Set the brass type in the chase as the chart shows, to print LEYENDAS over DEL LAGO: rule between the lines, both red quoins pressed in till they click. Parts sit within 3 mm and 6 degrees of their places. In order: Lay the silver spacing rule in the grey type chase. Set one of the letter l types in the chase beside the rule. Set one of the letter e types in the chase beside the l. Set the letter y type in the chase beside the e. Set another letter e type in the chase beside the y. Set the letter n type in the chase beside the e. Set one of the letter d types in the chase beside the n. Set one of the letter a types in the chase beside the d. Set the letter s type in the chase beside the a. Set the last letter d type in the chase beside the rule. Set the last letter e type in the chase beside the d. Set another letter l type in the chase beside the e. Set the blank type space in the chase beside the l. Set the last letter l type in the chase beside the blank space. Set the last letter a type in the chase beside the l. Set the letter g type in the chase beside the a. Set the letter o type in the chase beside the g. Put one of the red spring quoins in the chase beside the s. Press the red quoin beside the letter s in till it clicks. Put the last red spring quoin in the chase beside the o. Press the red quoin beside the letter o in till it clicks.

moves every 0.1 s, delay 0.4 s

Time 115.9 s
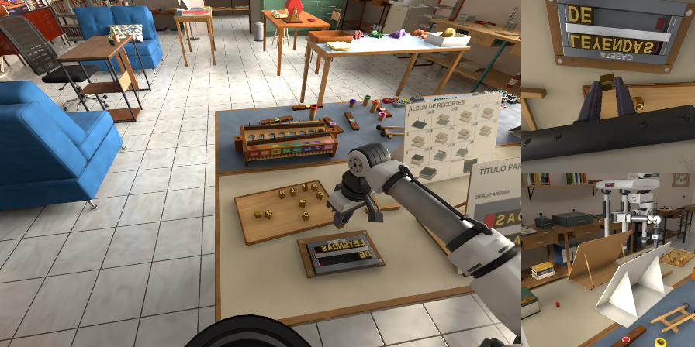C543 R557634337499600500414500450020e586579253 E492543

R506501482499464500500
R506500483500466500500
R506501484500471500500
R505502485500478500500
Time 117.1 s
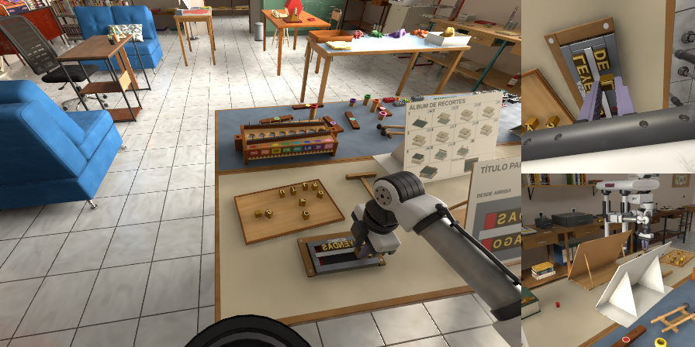C543 R564636317500600500514500401020e585581230 E492543

R500501500
R500504500500499501500
R499508501e500501501
R499511503
R500511503
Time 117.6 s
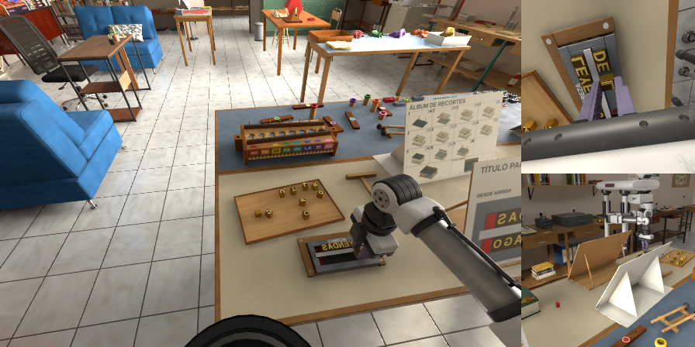C543 R564637317500600500514500401020e585582230 E492543

R501509501
R501506500
R501504499
R501502499
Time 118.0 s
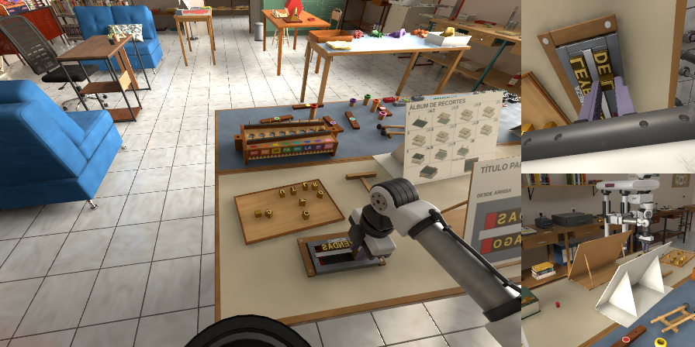C543 R563641318499600500515500401020e585583231 E492543

hold
hold
R501500500499500500510
R501500500499500500504
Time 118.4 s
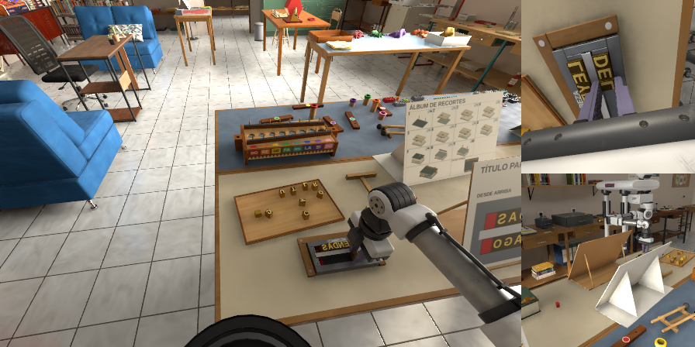C543 R564643318499600500515500401020e585585231 E492543

hold
hold
hold
hold
hold
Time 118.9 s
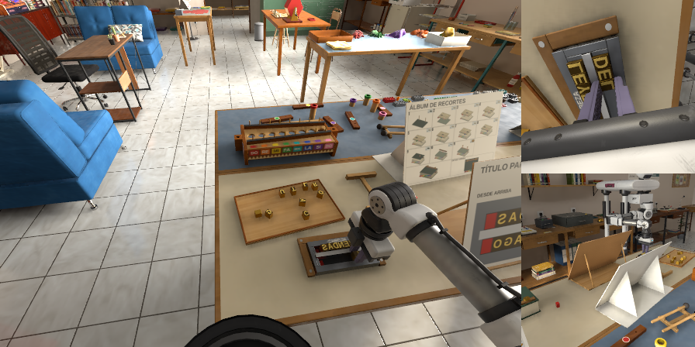C543 R564643318499600500515500401020e585585231 E492543

R499491500
R497481501500502500500
R490474506500506500500
R481472511500512500500e503484517
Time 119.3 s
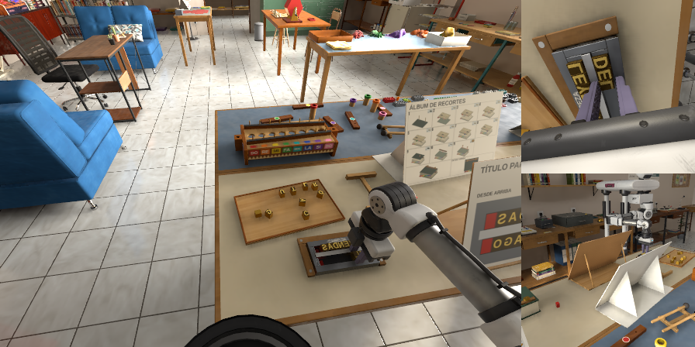C543 R564643318499600500515500401024e585585231 E492543

R468477518500521500500
R458483524500528500500
R453491527500531500500e501491546
R452495527500531500500e497489550
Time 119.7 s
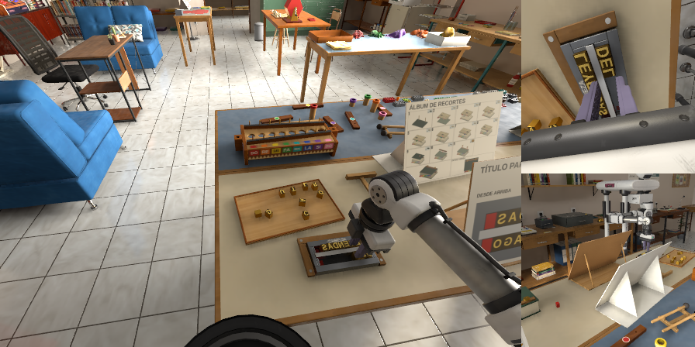C543 R561635320499600500508500400024e585582233 E492543

R452498527500531501500e494490550
R452500527501531501500
R452500527501532501500
R451500527500532501500
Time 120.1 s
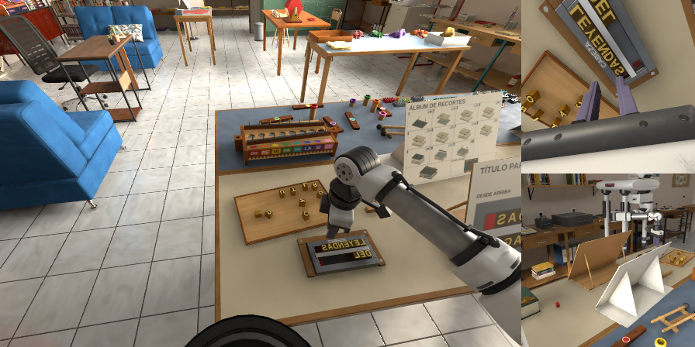C543 R544630330500600500468500405024e586577249 E492543

R452501527500531501500e480493551
R453503526500531500500
R456506524500528500500
R461510522500523500500
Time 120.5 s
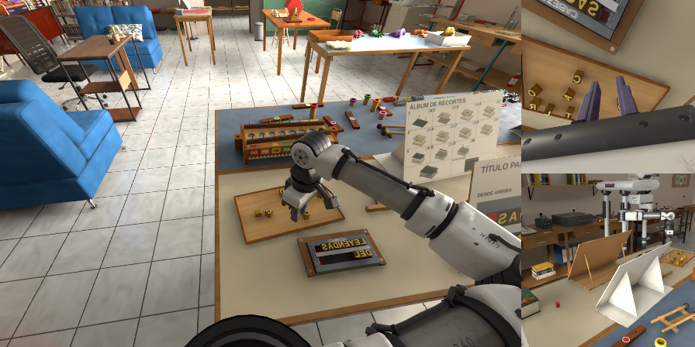C543 R524628342500600500429500429024e582573271 E492543

R472514516501514501500
R483517509501507501500
R493517504e496507506
R498515501e500504501
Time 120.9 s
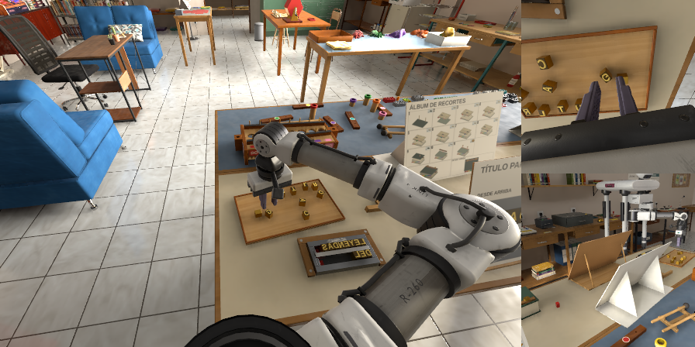C543 R504630353500600499406500465024e573571292 E492543

R500508500
hold
hold
hold
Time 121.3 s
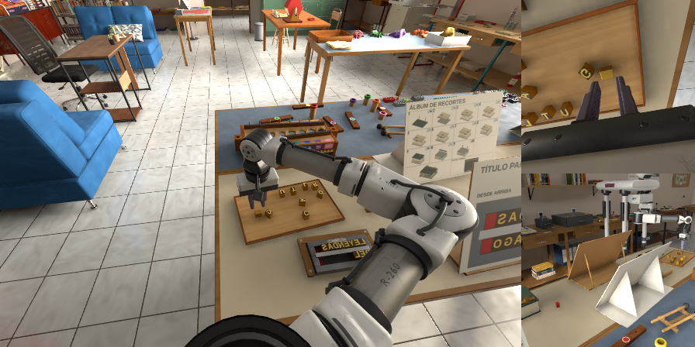C543 R498638357500600500403500475024e568575301 E492543

R501500499500494500495
R500500499500487500500
R500500499500480499500
R500500499500474499500
R500501499500469500500
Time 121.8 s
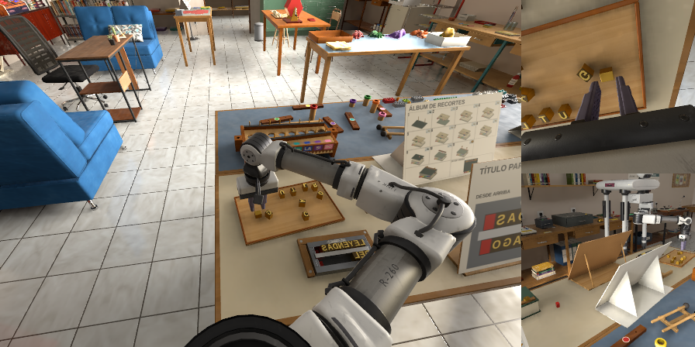C543 R498640357499600500403500474024e568576301 E492543

R500501499500466500500
R499500499500465500500e501498499
R499500499500466500500
R500500499500466499500
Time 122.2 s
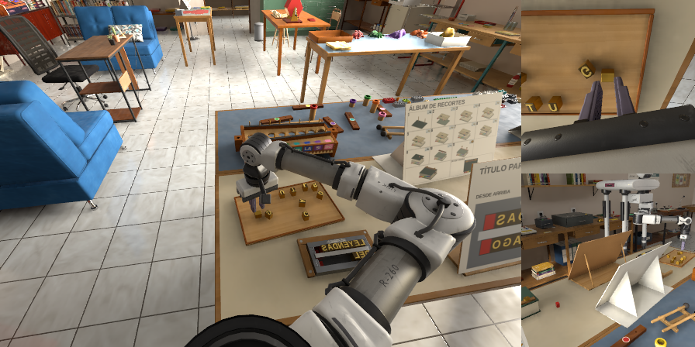C543 R498640356500600500414500449019e568577301 E492543

R500500499500466499500
R500500499500466500500e501500499
R500500498500468500500
R500500499500472500500
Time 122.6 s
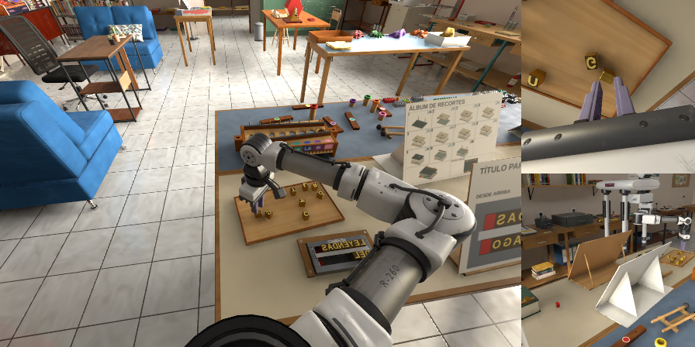C543 R498640356499600500450500414019e568577300 E492543

R500501499500477500500
R500500500500484500500
R500500499500490500500
R500500500500495500500
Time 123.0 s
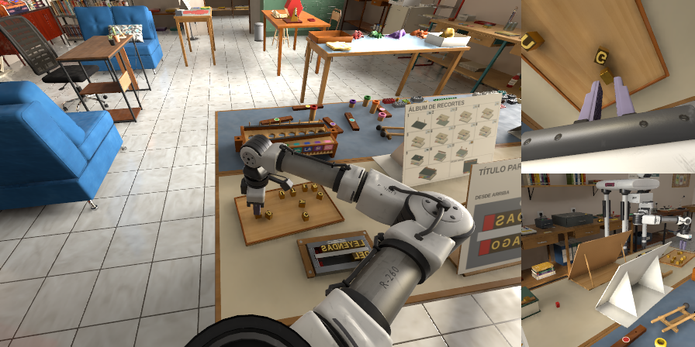C543 R498641355500600500497500400019e568578300 E492543

R500500500
hold
hold
R500505501
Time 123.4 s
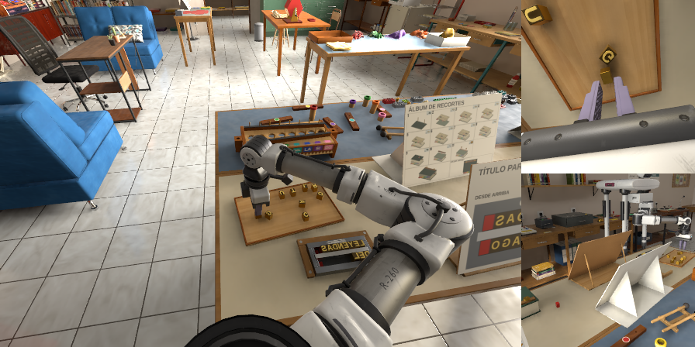C543 R498641355499600500523500403019e568579300 E492543

R499511501501499499500
R499513501
R500511500500500500500
R500506500
R500502500
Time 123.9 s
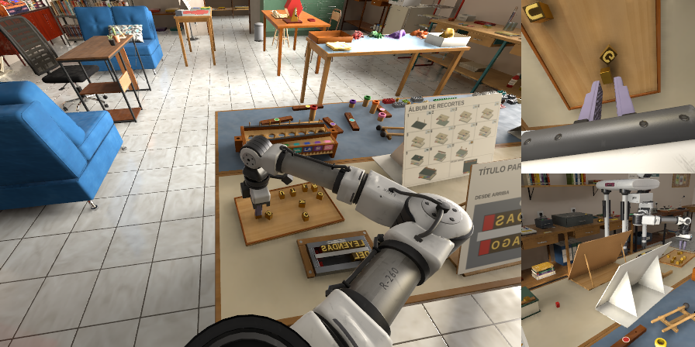C543 R498641355499600500524500403019e568579300 E492543

hold
hold
R500500500500500500481
hold
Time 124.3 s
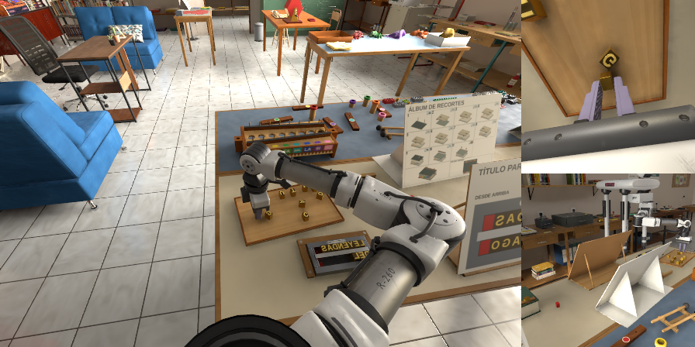C543 R498646355500600500525500403019e568582300 E492543

hold
hold
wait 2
R500495500
R500487500
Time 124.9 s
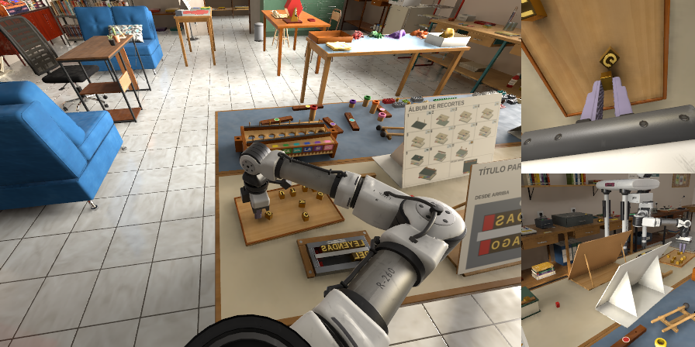C543 R498646355500600500525500403015e568582300 E492543

R500480500
R500478500
R499484500
R498494500
R497506500
R498517500
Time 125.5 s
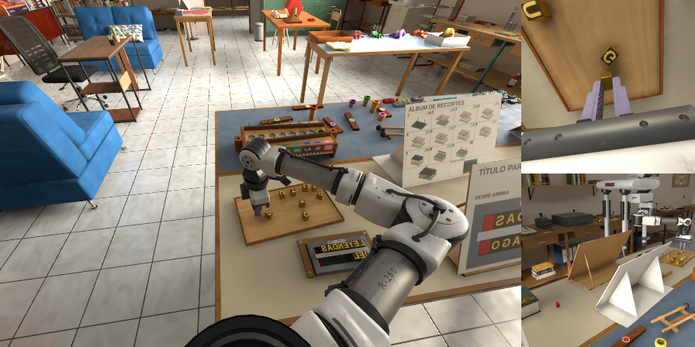C543 R498641355500600500525500403015e568580300 E492543

R499521500e499508501
R500518500e501506499
R500511500
R500505500
